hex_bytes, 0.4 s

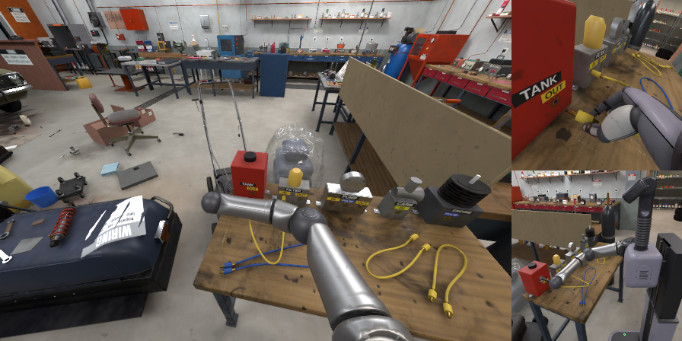R -28 558 453, 7 81 58, 99 0 -12, 4, tips 12 28 104, 13 51 106, 6 38 53, -8 36 47. Base. Camera 614, 0 64 77, 100 0 0

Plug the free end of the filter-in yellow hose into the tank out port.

8977F189B7C17F784DFFF800800800800800800800800800800800800800800800
